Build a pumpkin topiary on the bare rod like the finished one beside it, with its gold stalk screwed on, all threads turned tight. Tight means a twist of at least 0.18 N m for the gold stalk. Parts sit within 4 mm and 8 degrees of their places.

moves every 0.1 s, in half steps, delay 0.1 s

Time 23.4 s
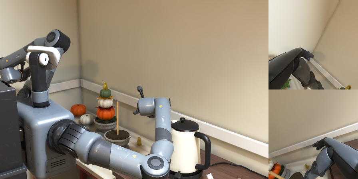C517 R518641606459553574589509544096t517487622i529606624m506607625r482607621e518643475 L381615679586534537532521407096t517513622i529394623m506393625r482393621e414561616

hold
R497484497
R493462494
R489434489
R485410482
R483396477
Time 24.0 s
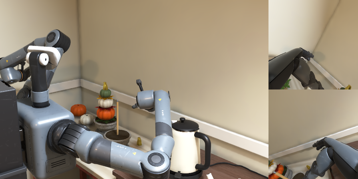C517 R516628604459553574590509544096t517487622i529606624m506607625r482607621e519638476 L381615679586534537532521407096t517513622i529394623m506393625r482393621e414561616

R481394473
R480396469
R478398465
R477398462
R476400458
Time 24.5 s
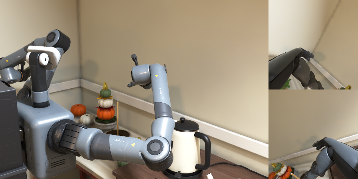C517 R510599594459553574590509544096t517487622i529606623m506607625r482607621e520625477 L381615679586534537532521407096t517513622i529394623m506393625r482393621e414561616

R474404454
R472406449
R473410444
R472412438
R470418432
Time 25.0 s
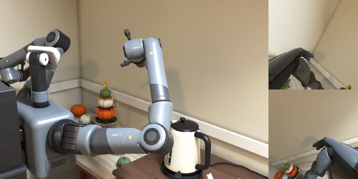C517 R502574580458553574589509544096t517487622i529606623m506607625r482607621e518613476 L381616679586534537532521407096t517513622i529394623m506393625r482393621e414561616

R468426427
R467436418
R469448411
R473474405e481506462
R480508403e488536464
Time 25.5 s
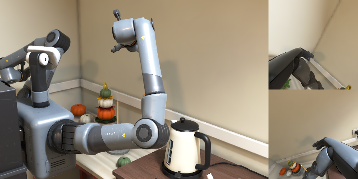C517 R493559556459553574589509544096t517487622i529606623m506607625r482607621e513608468 L381616679587534537532521407096t517513622i529394623m506393625r482393621e414561616

R490548416e503568480
R505580440e517598500
R517600466e510612498 Le501500502
R524608485e492616486
R525610499e482614487
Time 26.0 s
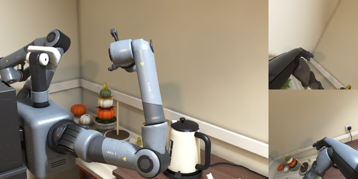C517 R495580542458552574589509544096t517487622i529606623m506607625r482607621e514634465 L381616679586534537532521407096t517513622i529394623m506393625r482393621e414561617

R527608509
R527604515
R529600521
R525582521
R516558515
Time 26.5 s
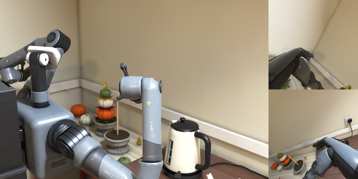C517 R503607546458552574589509544096t517487622i529606623m506607625r482607621e507663467 L381615679586534537532521407096t517513622i529394623m506393625r482393621e414562616

R509532507
R503512503
hold
hold
hold
B499500496
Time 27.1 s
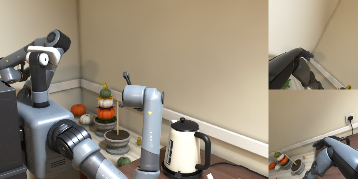C517 R504611547458553574589509544096t517487622i529606623m506607625r482607621e504667467 L381615679586534537532521407096t517513622i529394623m506393625r482393621e414561616

B495500485
B489500470
R498500494 B484501455
L500496496 B480501444
R498498494500502500500 L501498497 B477501436
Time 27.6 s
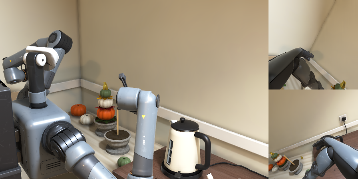C517 R500611534466553578593509535096t517487622i529606623m506607625r482607621e490667451 L391616677590534528522521405096t517513622i529394623m506393625r482393621e419562610

B475502431
B475502427
L500500500 B475502428
B475502433
L500500500 B477502439
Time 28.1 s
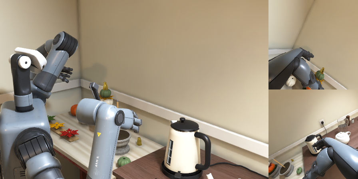C517 R485611500488553584599509508096t517487622i529606623m506607625r482607621e453666424 L418615668594534504496521402096t517513622i529394623m506393625r482393621e427562596

B481501448
B485501460
R503502503 L501502504 B490501473
B495500487
R504500505 L499502503
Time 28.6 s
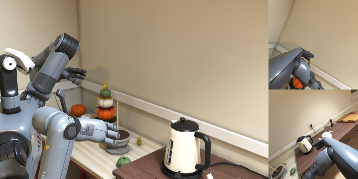C517 R471611483502553585599509492096t517487622i529606623m506607625r482607621e431667414 L432615659593534489481521404096t517513622i529394623m506393625r482393621e430562588

hold
hold
hold
hold
hold
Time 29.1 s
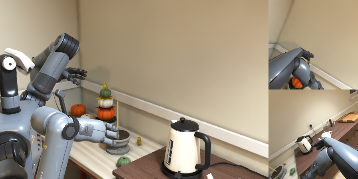C517 R472611484502553585599509492096t517487622i529606623m506607625r482607621e432666414 L432616659593534489481521404096t517513622i529394623m506393625r482393621e429562589

hold
hold
Lm500509501r500504501
Lm500534493r502523500
Li500501500m500555472r505557482
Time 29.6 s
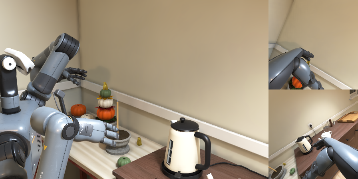C517 R472611483502553585599509492096t517487622i529606623m506607625r482607621e432666414 L432616659593534489481521404095t517513622i529394623m506408624r483402622e429562589

Lm500548458r504558456
Lm500525464r502537452
hold
L498500501m500502493r500502489
Lm500501494r500500494
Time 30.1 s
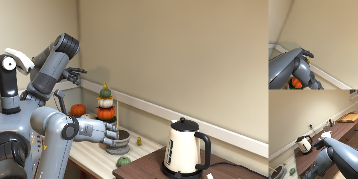C517 R472611483502553585599509492096t517487622i529606623m506607625r482607621e432666414 L432616659593534489481521404071t517513622i529395624m506456579r487461572e429562589

L493502505498498501500
L480512514498492505500r500499497
L461526527495486508500
R501500502 L443538541492482512500
L431546549491478516500
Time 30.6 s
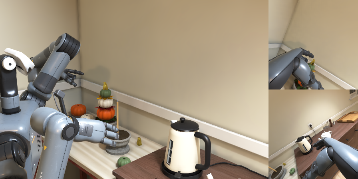C517 R472611483502553585599509492096t517487622i529606623m506607625r482607621e432666414 L424621665592539495488516402070t517513622i529395624m506457575r487460567e429563596

L426552553490474519500
L426552553489474517500
L428552553489474517500
L429552555488472519500
L429552555488472519500e488524547
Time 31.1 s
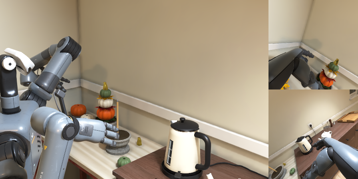C517 R472611484502553585599509492096t517487622i529606623m506607625r482607621e432666414 L403636680583554512511505401070t517513622i529395624m506457575r487460567e427570613

R500500500 L429552555489474517500
L429554556489474517500
L431556556490472519500
L433556555490472519500
L434556557490474519500
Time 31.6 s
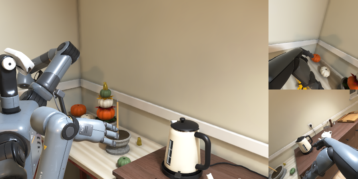C517 R472611484502553585599509492096t517487622i529606623m506607625r482607621e432666414 L384651696569568524534499406070t517513622i529395624m506457575r487460567e423578626

L434558557490474519500
L434560557490472519500
L436560558490472519500
L441560559490472519500
L443564558490472519500
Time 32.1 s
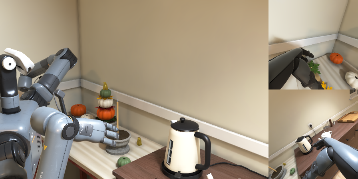C517 R472611484502553585599509492096t517487622i529606623m506607625r482607621e432666414 L365668712550581531556497417070t517513622i529395624m506457575r487460567e417587637

L446566556490474519500
L455570556489474517500
L465568549491476516500
L482554537494482513500
L496536523497488510500
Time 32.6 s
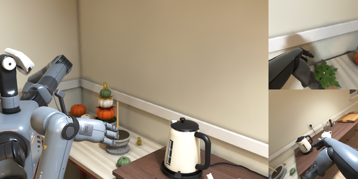C517 R472611484502553585599509492096t517487622i529606623m506607625r482607621e432666414 L353686725531590531572499431070t517513622i529395624m506457575r487460567e409597644

L502516512498494505500
hold
L502500499
hold
hold
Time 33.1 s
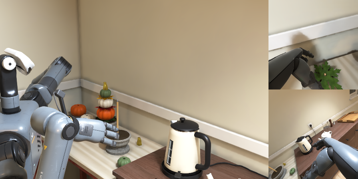C517 R472611484502553585599509492096t517487622i529606623m506607625r482607621e432666414 L353688726528591531574500433070t517513622i529395624m506457575r487460567e409598645

L513520506
L523540511
L525552514e474510510
L523556515502502499500
L518548514
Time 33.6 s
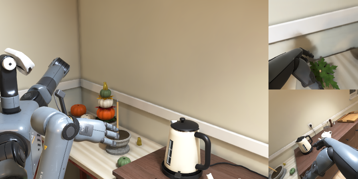C517 R472611484502553585599509492096t517487622i529606623m506607625r482607621e432666414 L358699729529590531574500432070t517513622i529395624m506457575r487460567e404600646

L511536511500500500500
L507520506
L503506503
hold
hold
hold
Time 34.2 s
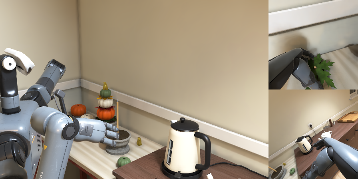C517 R472611484502553585599509492096t517487622i529606623m506607625r482607621e432666414 L360704731529590531574500432070t517513622i529395624m506457575r487460567e401602648

Lt500495502i499510502
Lt500489502
Lt500492501i500504501
Lt500498501i499505502r500500499
Lt501496502i499511503m500500497r500500497
Lt501492503i499515503
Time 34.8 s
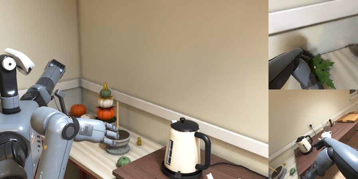C517 R472611484502553585599509492096t517487622i529606623m506607625r482607621e432666414 L360704731529590531574500433066t516511622i529399625m506457574r487460566e401602648

Lt501489503i499512502m500500497r500500497
Lm500500497r500500497
Lm500500497r500500497
Lm500500497r500500497
hold
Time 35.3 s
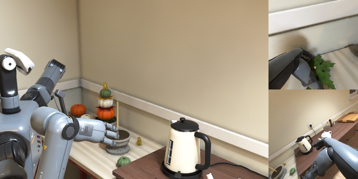C517 R472611484502553585599509492096t517487622i529606623m506607625r482607621e432666414 L360704731529590532574500433066t517511622i528401625m506456569r487460561e401602648

L500492500m500500497r500499497
L502476499
L502462499m500500497r500499498
L503454497500504500500
L513448489500512500500m500499498r500499499
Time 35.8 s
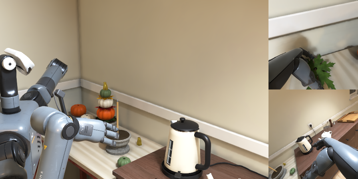C517 R472611484502553585599509492096t517487622i529606623m506607625r482607621e432666414 L360698731529590531574500432066t516511622i528401625m506456565r487459558e406600646

L528442477500522500500
L542436465500530500500
L555436454500536500500
L564440448500538500500
L567444445498538501500e538456458
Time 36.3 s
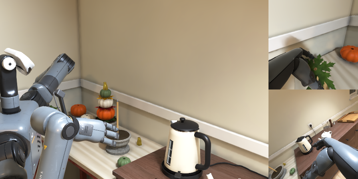C517 R472611484502553585599509492096t517487622i529606623m506607625r482607621e432666414 L371682722535591524555501416066t516511622i528401625m506455564r487458557e418590638

L569450444498538501500
L571452444499538498500
L573454443499538498500
L574456442497538499500
L574456442497540499500
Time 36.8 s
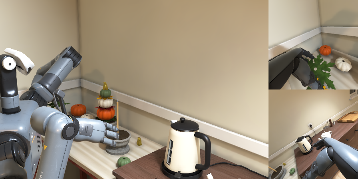C517 R472611484502553585599509492096t517487622i529606623m506607625r482607621e432666414 L390668706541591511523501403066t516511622i528401625m506455564r487458557e427580625

L575456444498540501500e523468447
L577458443498538501500e519468444
L579460443497538499500
L578460445497538499500
L580460446498540501500
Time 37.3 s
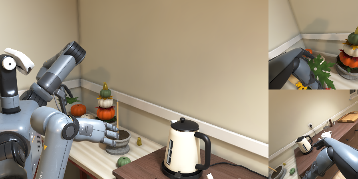C517 R472611484502553585599509492096t517487622i529606623m506607625r482607621e432666414 L411656690542591495488501401066t516511622i528401625m506455564r487458557e434572609

L580462446498540501500
L582462446497538499500
L583462447497538499500e507484444
L584462449498538501500e503486445
L585464453498538501500
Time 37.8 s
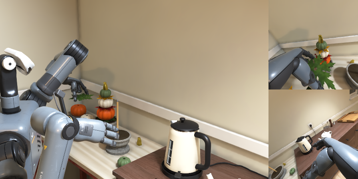C517 R472611484502553585599509492096t517487622i529606623m506607625r482607621e432666414 L433645675537591481453500411066t516511622i528401625m506455564r487458557e437569593

L588464456499538498500
L588466462499536498500
L586470472498534501500
L575476484498530501500e500500496
L558486500499522498500t502488503i499510501r500499499
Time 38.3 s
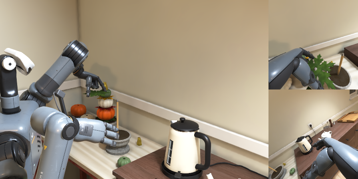C517 R472611483502553585599509492096t517487622i529606623m506607625r482607621e432666414 L456635664528591469427499432066t516511622i528401625m506455564r487458557e439569585

L534492506499512498500
L512498504499506498500
hold
hold
hold
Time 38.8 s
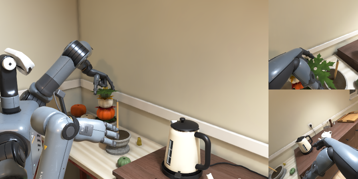C517 R472611484502553585599509492096t517487622i529606623m506607625r482607621e432666414 L462634665526591466421500439066t517510623i528400624m506455564r486457556e439569587

hold
hold
Le487488500
Le473478502
L502498499e468474501
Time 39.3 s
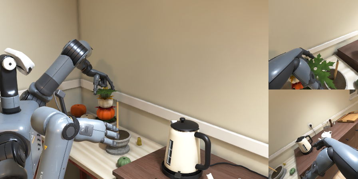C517 R472611484502553585599509492096t517487622i529606623m506607625r482607621e432666414 L462634665526591466421500439066t517510623i528400624m506455564r486457556e436567587

L514498486e490490485
L529498470t500490502i499511502e512504463
L548498452e518510444
L562496438e513508433
L565496433e506506431
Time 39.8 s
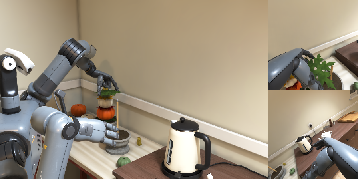C517 R472611484502553585599509492096t517487622i529606623m506607625r482607621e432666414 L472633655526591466421500439065t516510623i528400625m506455564r486457556e437567577

L557498440e489496442
L540508457e485492465
L521518477e487492488
L510516492500500500500e491492499
hold
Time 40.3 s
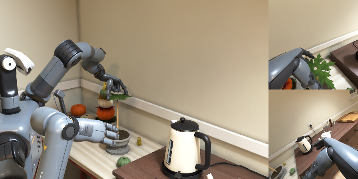C517 R472611484502553585599509492096t517487622i529606623m506607625r482607621e432666414 L481636645526591467421500439065t516510623i528400625m506455564r486457556e435565569

hold
hold
Lt502490503
L498504501
L497508499
L499510498
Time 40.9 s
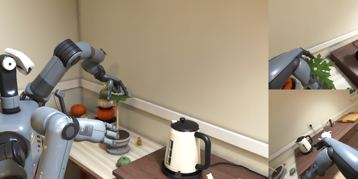C517 R472611484502553585599509492096t517487622i529606623m506607625r482607621e432666414 L481637645526591467421500439066t517510623i528400625m506455564r486457556e435565569

L499510498
L500510500
L500510500
L500510500
L500510500
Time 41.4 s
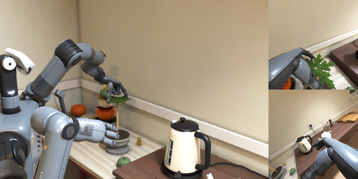C517 R472611484502553585599509492096t517487622i529606623m506607625r482607621e432666414 L481639645526591467421500439066t517510623i528400625m506455564r486457556e435566569

hold
hold
hold
hold
hold
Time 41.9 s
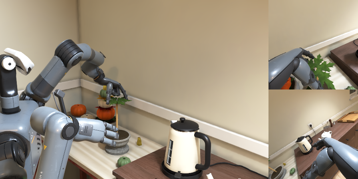C517 R472611484502553585599509492096t517487622i529606623m506607625r482607621e432666414 L480640645526591467421500439067t516512622i528401625m506455564r486457556e436566570

hold
hold
hold
hold
hold
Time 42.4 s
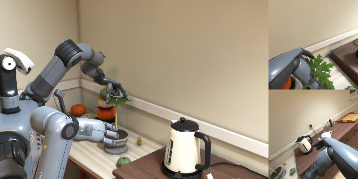C517 R472611484502553585599509492096t517487622i529606623m506607625r482607621e432666414 L480640645526591467421500439067t516512622i528401625m506455564r486457556e436566570

L506492498t504488503i499509502
L506484498
L508482499
L511484500
hold
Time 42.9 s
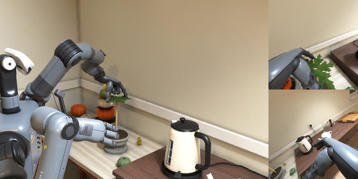C517 R472611484502553585599509492096t517487622i529606623m506607625r482607621e432666414 L481637645526591467421500439066t518511623i528401625m506455564r486457556e435566569

L503496501
L498498501
Lt500489503
L498500501
L496504501
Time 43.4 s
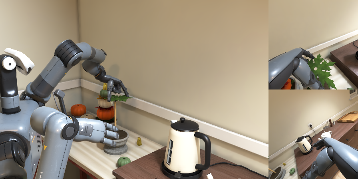C517 R472611484502553585599509492096t517487622i529606623m506607625r482607621e432666414 L482637645526591467421500439066t517511623i528401625m506455564r486457556e436566569

L494508502
L494508502
L496508501
L498508501
L500500500
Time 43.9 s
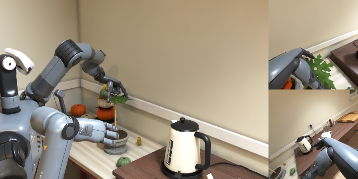C517 R472611483502553585599509492096t517487622i529606623m506607625r482607621e432666414 L481638646526591467421500439066t518511623i528400625m506455564r486457556e436566570

hold
hold
hold
hold
hold
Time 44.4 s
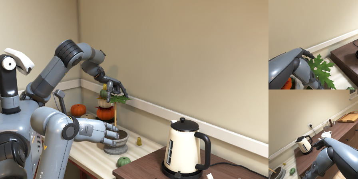C517 R472611484502553585599509492096t517487622i529606623m506607625r482607621e432666414 L481638646526591467421500439066t518510623i528400625m506455564r486457556e436566570

L498490501
L498484501t499489503
L503490501
L507500502
L505504502
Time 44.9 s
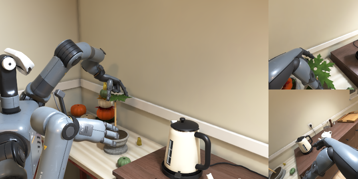C517 R472611484502553585599509492096t517487622i529606623m506607625r482607621e432666414 L481636646526591467421500439065t516510623i528400625m506455564r486457556e436566569

Lt502490503
hold
L500500500
hold
L502504499
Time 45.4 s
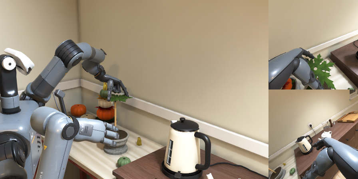C517 R472611484502553585599509492096t517487622i529606623m506607625r482607621e432666414 L481636646526591467421500439065t516510623i528400625m506455564r486457556e436566569

L502506499
L500508500
L500508500
L500508500
L500510500
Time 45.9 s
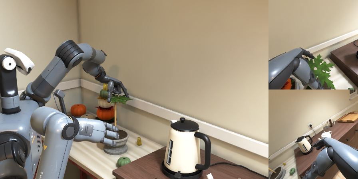C517 R472611483502553585599509492096t517487622i529606623m506607625r482607621e432666414 L482638646526591467421500439066t517510623i528400625m506455564r486457556e436566570

L500500500
hold
L500500500
hold
hold
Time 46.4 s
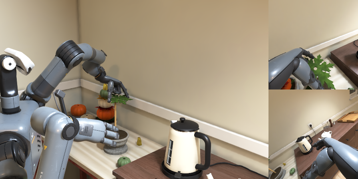C517 R472611484502553585599509492096t517487622i529606623m506607625r482607621e432666414 L482638646526591467421500439066t517510623i528400625m506455564r486457556e437566570

hold
L500490500
L497482499
L492488496
L487502494
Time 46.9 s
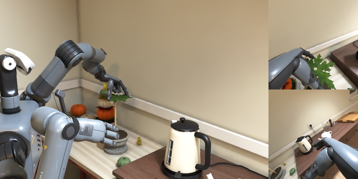C517 R472611484502553585599509492096t517487622i529606623m506607625r482607621e432666414 L481636645526591467421500439066t517510623i528400625m506455564r486457556e436566569

L490506497
hold
hold
hold
hold
L500504500
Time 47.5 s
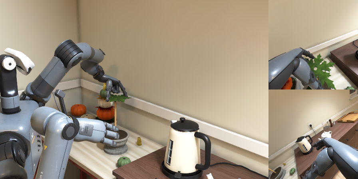C517 R472611484502553585599509492096t517487622i529606623m506607625r482607621e432666414 L480636645526591467421500439066t517510623i528400625m506455564r486457556e436566568

L500508500
L498508501
L498508501
L500508500
L500500500
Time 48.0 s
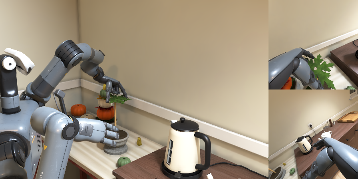C517 R472611483502553585599509492096t517487622i529606623m506607625r482607621e432666414 L480638645526591467421500439066t517510623i528400625m506455564r486457556e436566569

hold
L500500500
hold
hold
hold
